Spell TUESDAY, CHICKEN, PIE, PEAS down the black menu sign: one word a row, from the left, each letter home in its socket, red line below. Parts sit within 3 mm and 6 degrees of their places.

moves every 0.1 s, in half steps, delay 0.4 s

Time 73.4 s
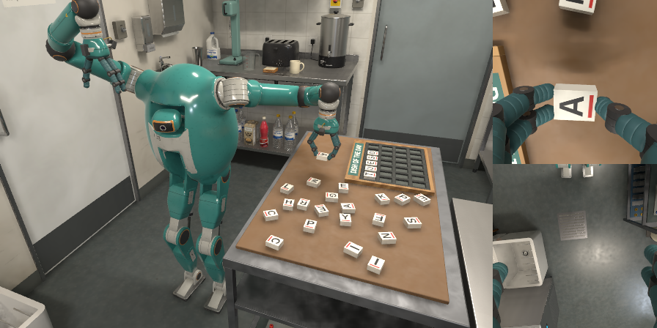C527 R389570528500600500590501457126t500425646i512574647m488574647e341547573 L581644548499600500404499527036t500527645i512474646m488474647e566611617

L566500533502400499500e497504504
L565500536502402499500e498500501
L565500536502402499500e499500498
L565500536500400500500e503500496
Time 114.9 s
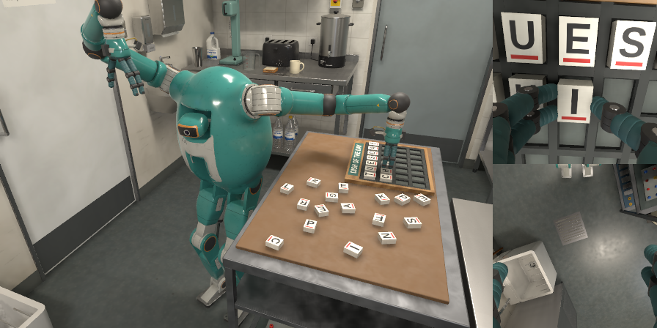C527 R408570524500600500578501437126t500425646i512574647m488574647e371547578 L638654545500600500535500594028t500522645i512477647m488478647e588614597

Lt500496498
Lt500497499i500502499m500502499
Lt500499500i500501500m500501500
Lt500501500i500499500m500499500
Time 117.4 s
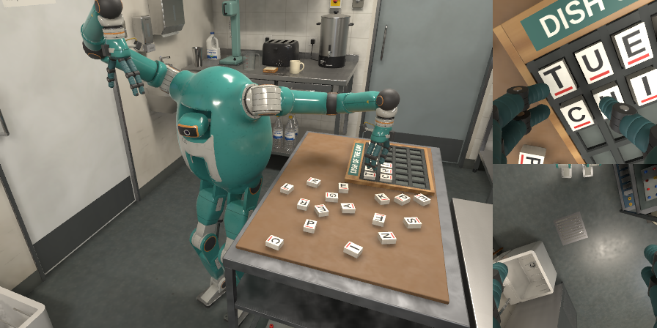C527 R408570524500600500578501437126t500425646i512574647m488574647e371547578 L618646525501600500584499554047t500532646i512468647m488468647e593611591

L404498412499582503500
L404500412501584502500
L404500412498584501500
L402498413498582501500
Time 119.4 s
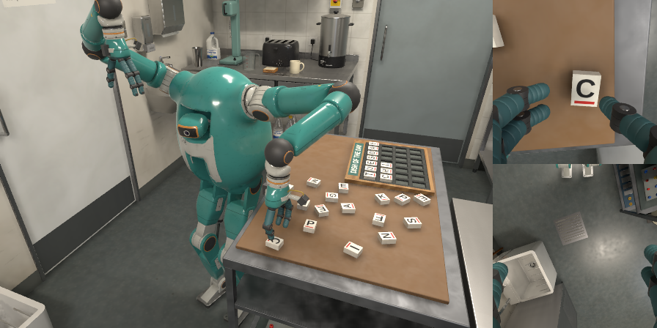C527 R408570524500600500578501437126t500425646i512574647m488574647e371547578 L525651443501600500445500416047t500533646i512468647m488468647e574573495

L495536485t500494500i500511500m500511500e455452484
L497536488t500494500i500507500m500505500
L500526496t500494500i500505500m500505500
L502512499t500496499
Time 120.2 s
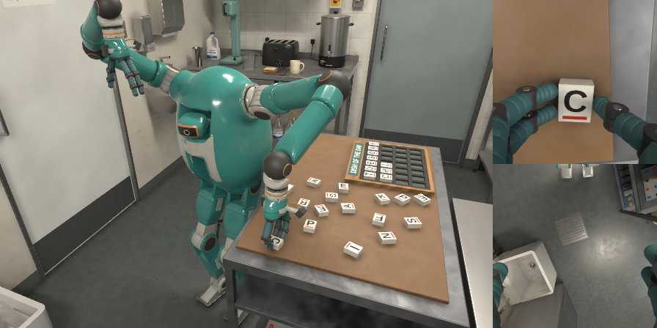C527 R408570524500600500578501437126t500425646i512574647m488574647e371547578 L524659440500600500445500416031t500524646i512476647m488476647e566566492

L500498500t500488497i500509498m500509498
L500490500t500490497m500508498
L501480502500498500500
L511470508500492500500t500492497i500507498m500507498
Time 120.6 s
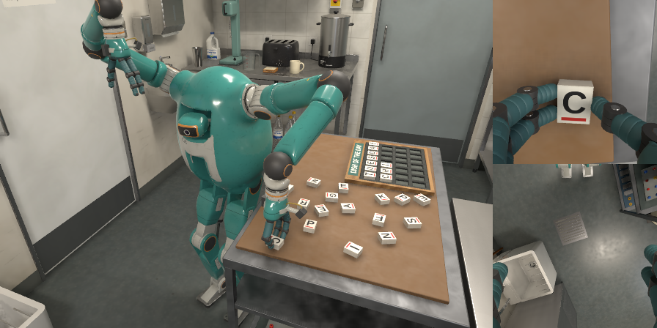C527 R408570524500600500578501437126t500425646i512574647m488574647e371547578 L524659440500600500445500416028t500522645i512477646m488477646e566566492

L522466519500484500500m500506498e567574526
L538466533500472500500t500493498i500506499m500506499
L556468545500460500500m500505499
L575470556500446500500i500506498e573592572
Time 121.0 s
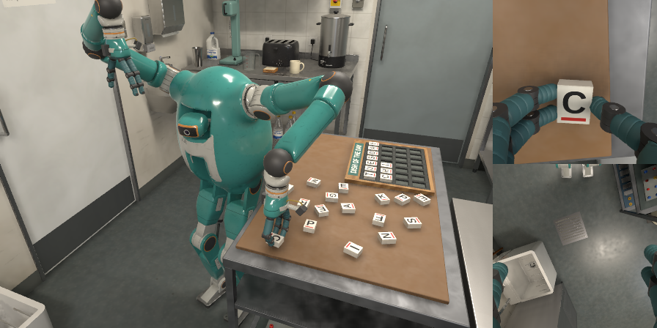C527 R408570524500600500578500437126t500425646i512574647m488574647e371547578 L525655441500600500448500415028t500522645i512478646m488477646e571569494

L589476569501434497500t500493498e563568583
L596480579501428497500
L603488584504424498500t500494498i500505499e552554606
L601492585502422499500e546524618
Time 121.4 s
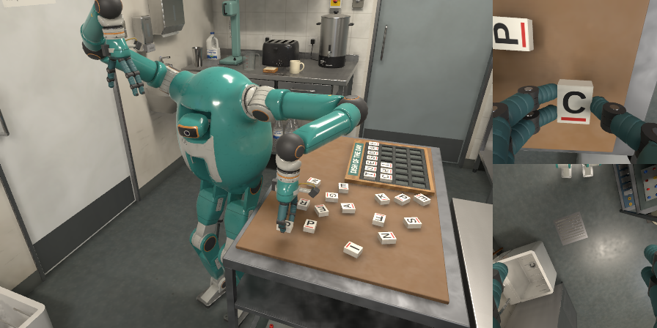C527 R408570524500600500578501437126t500425646i512574647m488574647e371547578 L536648450499600499474499403028t500522645i512477647m488477646e588591505

L600498586502422499500t500493498e537510622
L598500587504424498500
L597498585502424499500
L596502588502424499500
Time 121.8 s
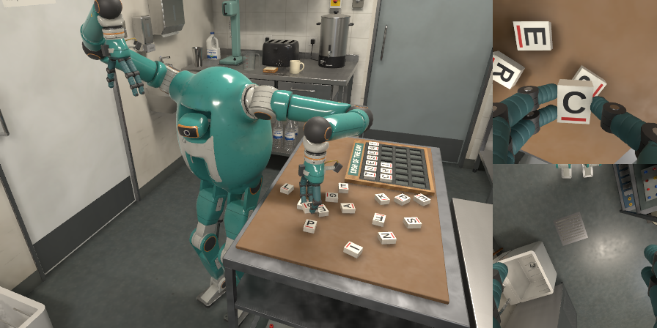C527 R408570524500600500578500438126t500425646i512574647m488574647e371546578 L557645467499600499529499404028t500522645i512477647m488477646e599602528

L595502590502424499500
L592500589502424499500
L592500589503424501500
L591502590503424501500
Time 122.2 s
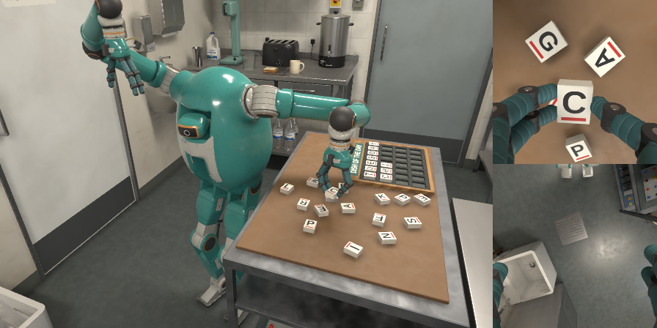C527 R408570524500600500578501437126t500425646i512574647m488574647e371547578 L578645487500600499576500435028t500522645i512477647m488477646e603607555

L591502592502426499500
L590500595502424499500
L588500594500424500500
L586502595500426500500e468506559
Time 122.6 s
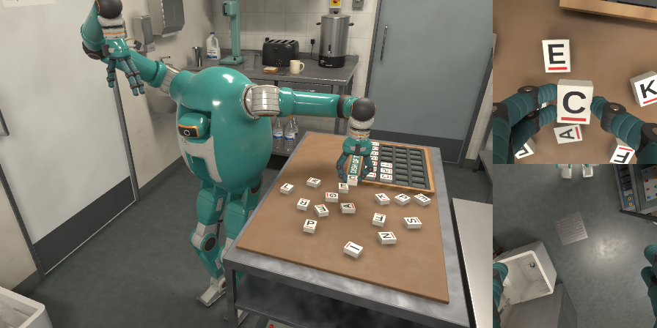C527 R408570524500600500578500437126t500425646i512574647m488574647e371547578 L598645506500600500599500486028t500522645i512477647m488477646e598608578

L586502595502426499500e471514547
L587500596502424499500e475512536
L586502595502424499500e480508527
L578508587502432499500e484506518
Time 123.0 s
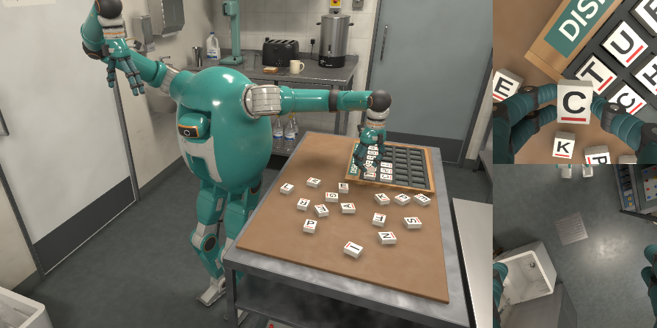C527 R408570524500600500578500437126t500425646i512574647m488574647e371547578 L617645527500600499591501541028t500522645i512477647m488477646e591609594

L566516575502442499500e491506513
L547520553500458500500
L531520534500472500500
L517512517502486499500
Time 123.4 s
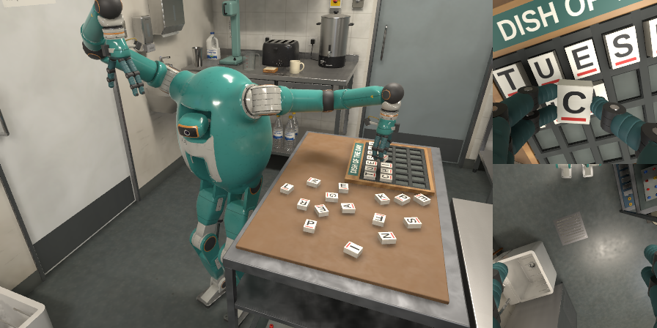C527 R408570524500600500578500437126t500425646i512574647m488574647e371547578 L635645548500600500556501583028t500522645i512477647m488477646e587611600

L504504505
hold
hold
L502510499
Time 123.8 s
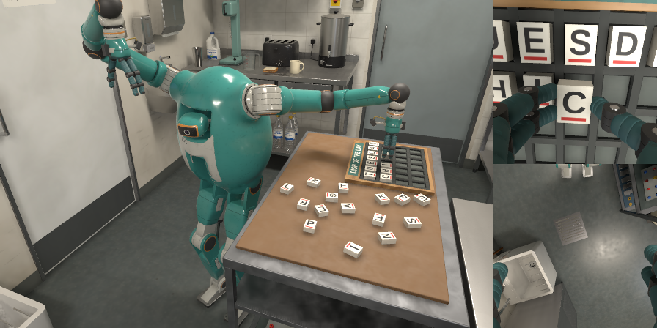C527 R408570524500600500578501437126t500425646i512574647m488574647e371547578 L642649556499600500535501594028t500522645i512477647m488477646e586612601

L502518499
L502520499
L500518500
L500514500
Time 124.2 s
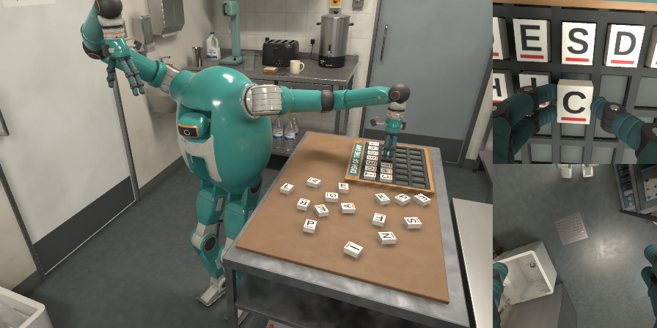C527 R408570524500600500578501437126t500425646i512574647m488574647e371547578 L642650556500600500535500594028t500522645i512477647m488477646e586612601

L500510500
L500506500
L500504500
hold
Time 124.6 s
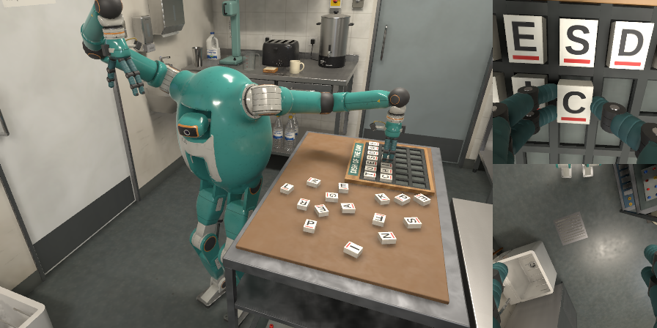C527 R408570524500600500578501437126t500425646i512574647m488574647e371547578 L642653556500600500535500593028t500522645i512477647m488477646e585614601

hold
Lt500494498i500506498
hold
Lt500496499i500504499m500504499
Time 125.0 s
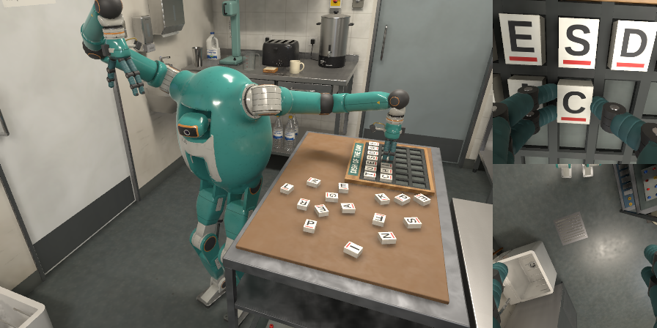C527 R408570524500600500578501437126t500425646i512574647m488574647e371547578 L642654556500600500536500593028t500522645i512477647m488477646e585614601

Lt500498500i500501500m500501500
Lt500501500i500499500m500499500
Lt500502500i500497500m500497500
Lt500503500i500496500m500496500
L500498500i500497500
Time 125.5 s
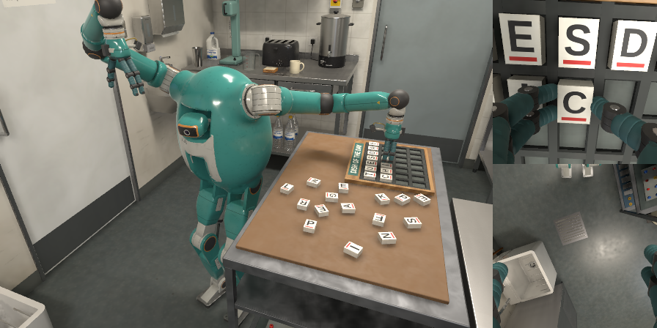C527 R408570524500600500578501437126t500425646i512574647m488574647e371547578 L642654556500600500536500593029t500523646i512477647m488477646e585614601

L499492498i500497500
L499486498
L500482500i500499500m500499500
L500486500
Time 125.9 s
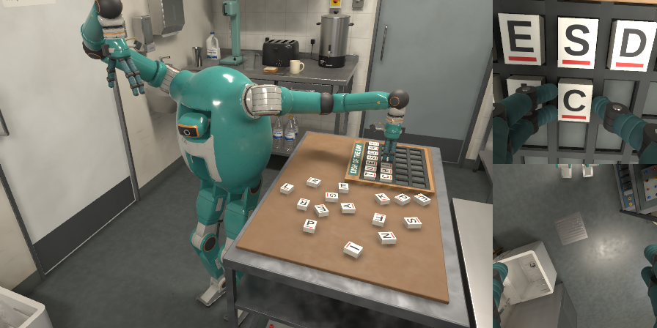C527 R408570524500600500578501437126t500425646i512574647m488574647e371547578 L642654557500600500535500594034t500526646i512475646m488475646e585614601

Lt500501500
hold
hold
L495488489500506500500t500503500i500497500m500497500
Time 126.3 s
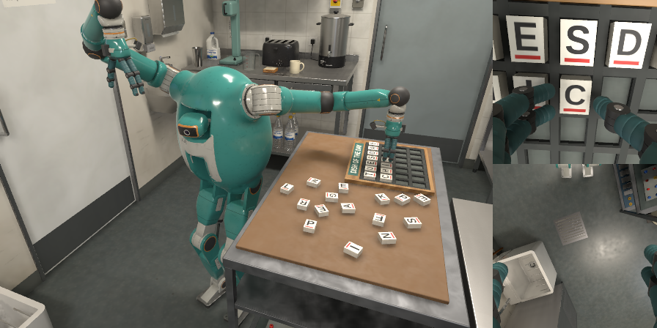C527 R408570524500600500578501437126t500425646i512574647m488574647e371547578 L642651556500600500536500593036t500527646i512473646m488473646e586612601

L490478474500514500500t500503500
L482476451499522498500e513496481
L473480433499532498500e518500472
L466488412500542500500e523500460
L459498398501548502500e530502451
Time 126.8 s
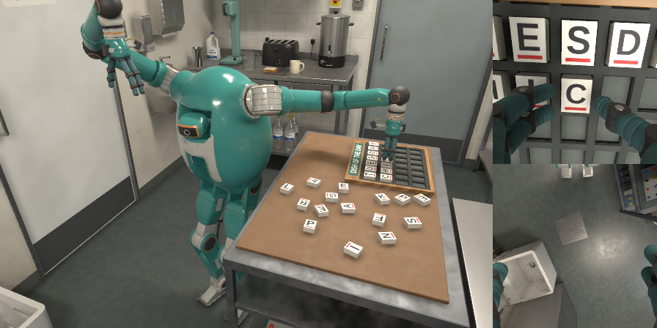C527 R408570524500600500578501437126t500425646i512574647m488574647e371547578 L642649555500600500538500592040t500529646i512472646m488472646e587611601

L456500386500554500500e534502440
L454500382500556500500e534500431
L453500381500558500500e533498423
L453502381498556501500e528498418
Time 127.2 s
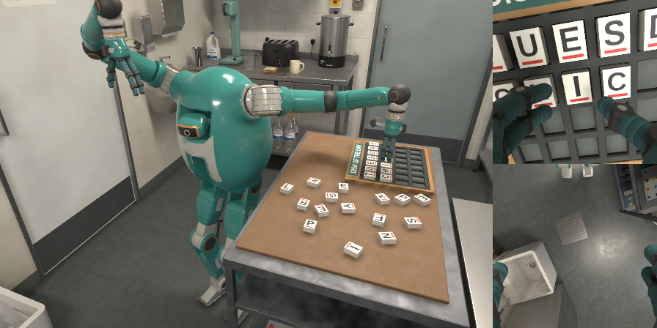C527 R408570524500600500578501437126t500425646i512574647m488574647e371547578 L636646539500600500561500579043t500530646i512470646m488470647e592611593

L458512391498552501500e521502422
L463522407498544501500
L473524433498532501500
L482520456497522499500
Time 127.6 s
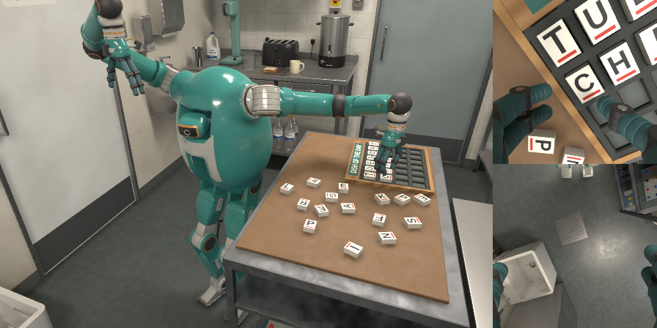C527 R408570524500600500578501437126t500425646i512574647m488574647e371547578 L626646513500600501588499547043t500530646i512470646m488470647e599611576

L493512479
L497504495500502500500
hold
L500500500
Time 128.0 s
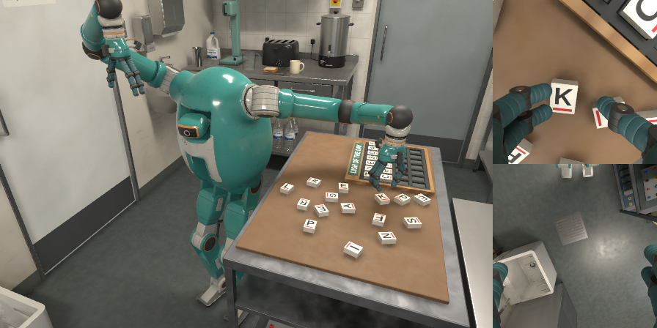C527 R408570524500600500578501437126t500425646i512574647m488574647e371547578 L619651495500600500598500520043t500530646i512470646m488470647e601612565

L500504500
L496520500
L492534502
L493532503
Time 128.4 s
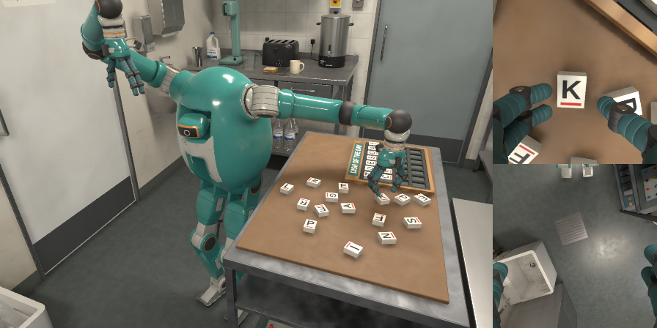C527 R408570524500600500578501437126t500425646i512574647m488574647e371547578 L618652494500600500598500517043t500530646i512470646m488470647e601612564

L496522502
hold
L502504499
hold
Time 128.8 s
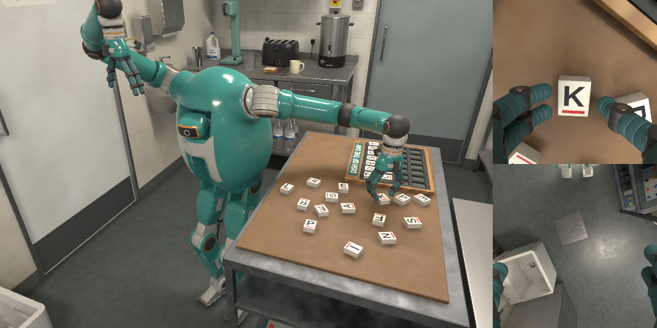C527 R408570524500600500578501437126t500425646i512574647m488574647e371547578 L617657494500600500598500518043t500530646i512470647m488470647e600615565

L500500500
Lt500495500i500504500m500504500
L500498500500502500500t500494500i500505500m500505500
L500498500t500494500i500505500m500505500
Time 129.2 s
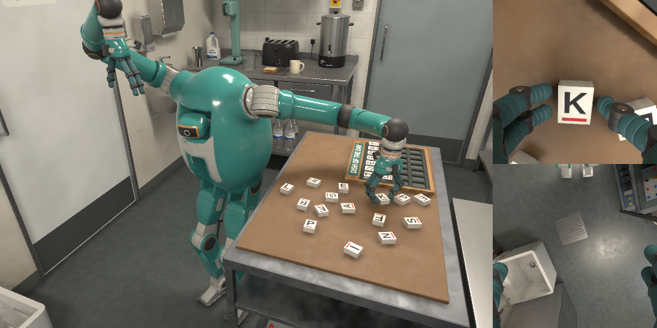C527 R408570524500600500578501437126t500425646i512574647m488574647e371547578 L617659494500600500598500518043t500530646i512470646m488470647e600615565

Lt500496500i500505500m500505500
Lt500497499i500502500m500502500
Lt500491497i500506498m500506498
Lt500486495i500509497m500509497
Lt500488496
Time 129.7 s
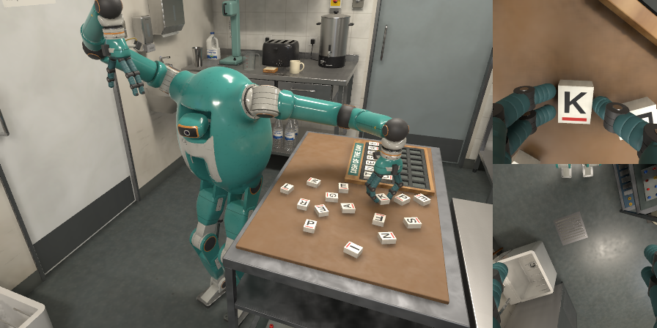C527 R408570524500600500578501437126t500425646i512574647m488574647e371547578 L617658494500600500599500517032t500524646i512475646m488475646e600615565

L500498500
L500490500
L501480502500498500500m500508498
L506472513500494500500i500508498
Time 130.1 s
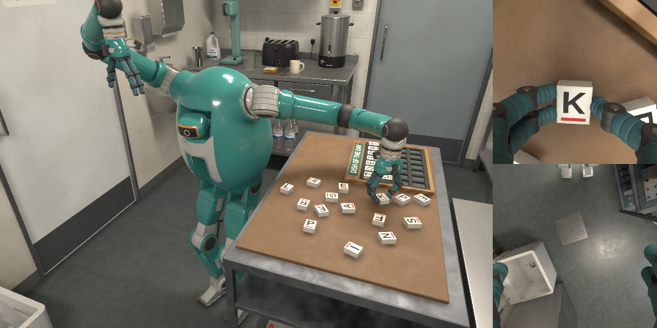C527 R408570524500600500578501437126t500425646i512574647m488574647e371547578 L617658494500600500599500517027t500521645i512477646m488477646e600615565

L510466526500490500500t500490497
L517464547500482500500
L526468565500474500500e492494548
L535474585500466500500
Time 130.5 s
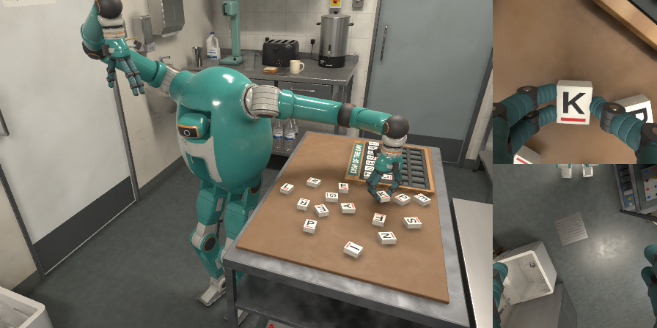C527 R408570524500600500578501437126t500425646i512574647m488574647e371547578 L618654495500600500598500519027t500522645i512477646m488477646e600613566

L542478600501460502500
L544482610501456502500
L547488615502452499500
L548494617502452499500e468498568
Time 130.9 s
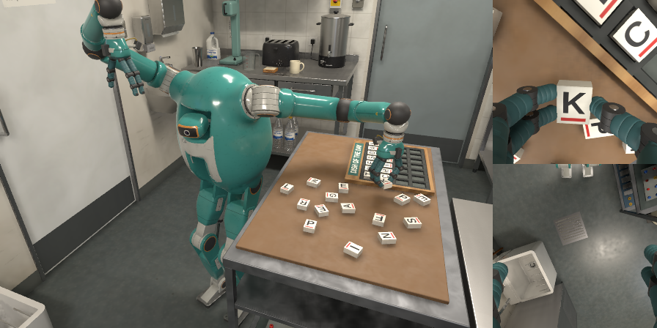C527 R408570524500600500578501437126t500425646i512574647m488574647e371547578 L623647508500600499593500536027t500522645i512477646m488477646e599611576

L548498617500452500500e468502559
L548500617500452500500e469502552
L549502614500452500500m500507498e473504541
L545510605503458501500e477508531
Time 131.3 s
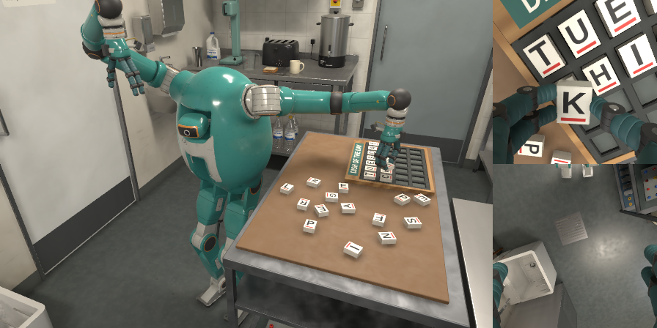C527 R408570524500600500578501437126t500425646i512574647m488574647e371547578 L633644533500600500576500566027t500522645i512477646m488477646e593609592

L538516591503464501500e481508522
L526520565502474499500
L517520541502482499500
L509512520
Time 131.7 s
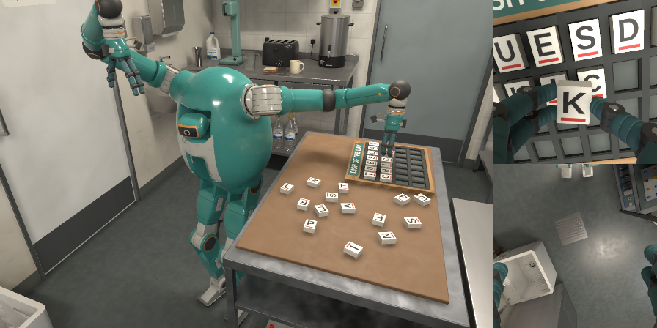C527 R408570524500600500578500437126t500425646i512574647m488574647e371547578 L642645557500600499549501587027t500522645i512477646m488477646e586611601

hold
L500500500499500498500
hold
hold
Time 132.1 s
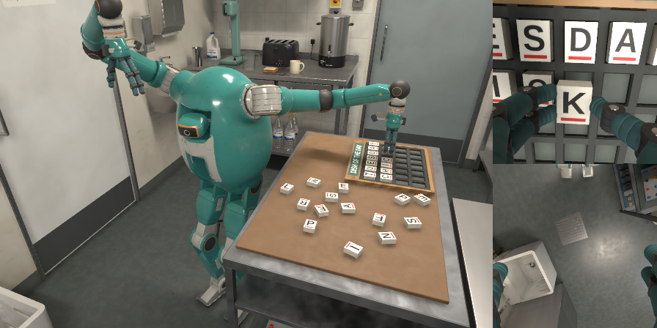C527 R408570524500600500578501437126t500425646i512574647m488574647e371547578 L646649567500600500536500593027t500522645i512477646m488477646e584612603

hold
hold
hold
L502500499
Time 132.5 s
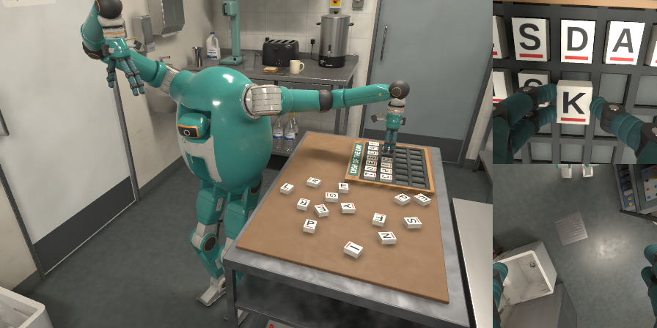C527 R408570524500600500578501437126t500425646i512574647m488574647e371547578 L646649567500600500536500593027t500522645i512477646m488477646e584612604

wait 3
L498508501
L496518502
L498520501
L500518500
L500514500
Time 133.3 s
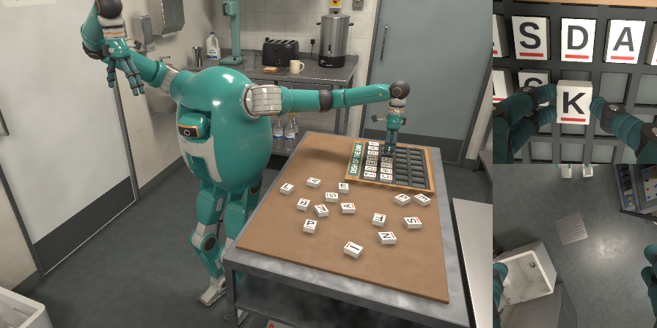C527 R408570524500600500578501437126t500425646i512574647m488574647e371547578 L647649567500600500536500593027t500522645i512477646m488477646e584612604

L500512500
L500508500
hold
hold
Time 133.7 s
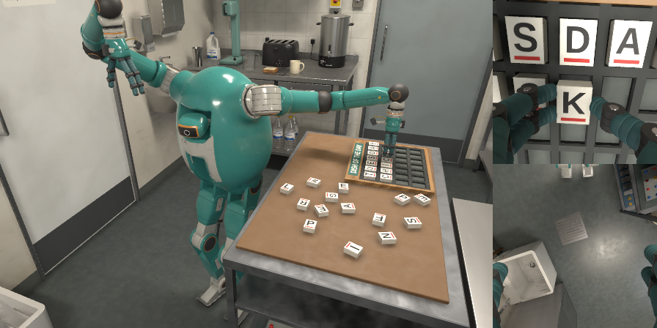C527 R408570524500600500578501437126t500425646i512574647m488574647e371547578 L646653568500600500536500593027t500522645i512477646m488477646e583614604

hold
L500500500t500495499i500504499m500504499
Lt500501500i500501500m500501500
Lt500501500i500498500m500498500
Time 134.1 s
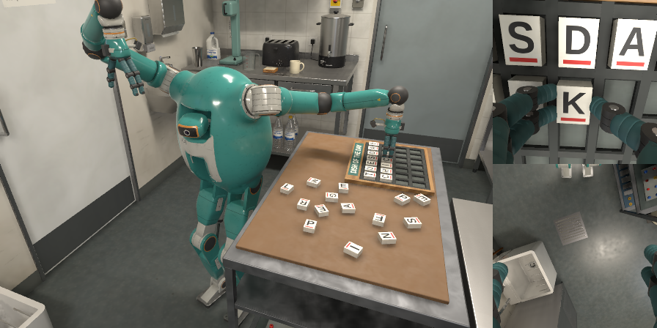C527 R408570524500600500578501437126t500425646i512574647m488574647e371547578 L646654568500600500536500593027t500522645i512477646m488477646e583615604

Lt500502500i500497500m500497500
L500496500
L500492500
L500484500t500501499
L500482500t500502499
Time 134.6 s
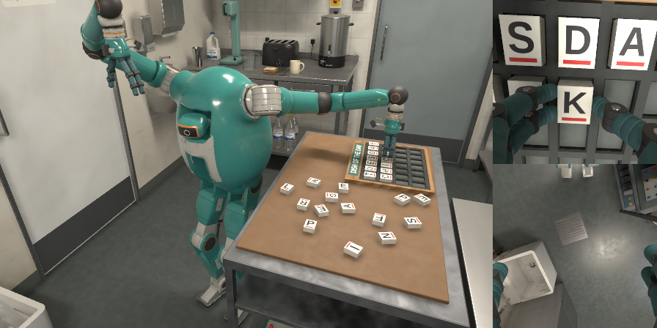C527 R408570524500600500578501437126t500425646i512574647m488574647e371547578 L646654568500600500536500593031t500524645i512476646m488476646e583615604

L500488500t500502500
hold
L500498500t500501501
hold
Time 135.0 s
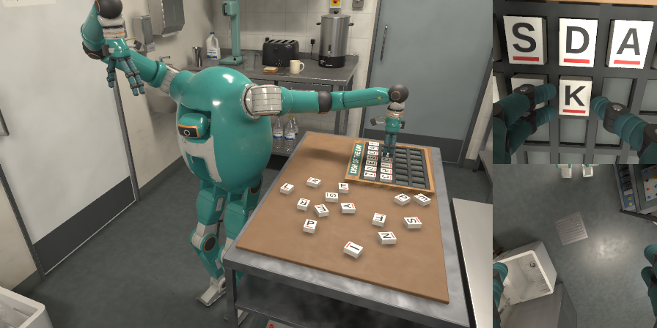C527 R408570524500600500578501437126t500425646i512574647m488574647e371547578 L646651568500600500536500593034t500525645i512474646m488474646e583613604

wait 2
L494490487500506500500t500506500i500494501m500494501
L486478474501514502500
L475476456501526502500e508498489
L463482440500536500500e509506487
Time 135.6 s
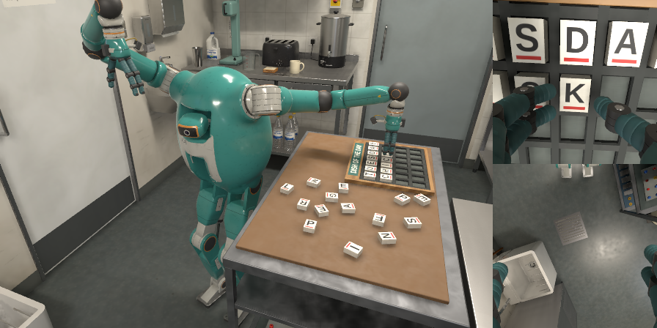C527 R408570524500600500578501437126t500425646i512574647m488574647e371547578 L646651568500600500536500593036t500527646i512474646m488474646e584612604

L452490421500548500500e510508484
L440496409500556500500e514508478
L429500401500560500500e516512473
L421500402498562501500e516512468
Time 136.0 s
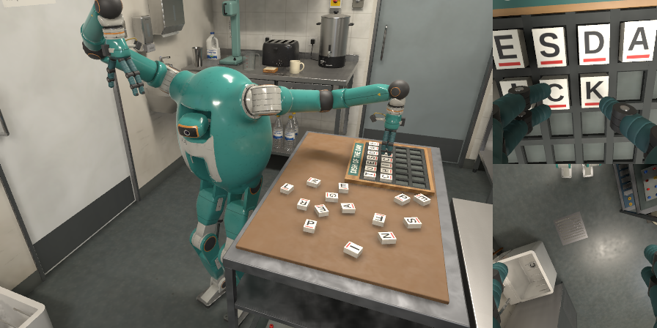C527 R408570524500600500578501437126t500425646i512574647m488574647e371547578 L641646559500600500552500586047t500533646i512469647m488469647e585612602

L413498408498564501500e518512467
L406498416498566501500e519510465
L398500424498566501500e518510463
L396502429501564502500e519510456
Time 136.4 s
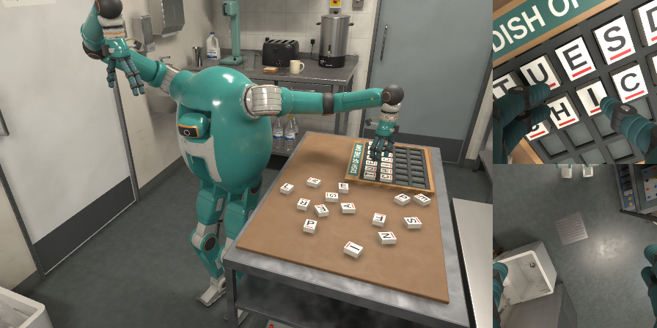C527 R408570524500600500578501437126t500425646i512574647m488574647e371547578 L627646538500600500583499556047t500533646i512469647m488469647e588614597

L403512439501558502500
L413522450498550501500e512504470
L436526466498536501500e510488484
L458522480499524503500e508490489
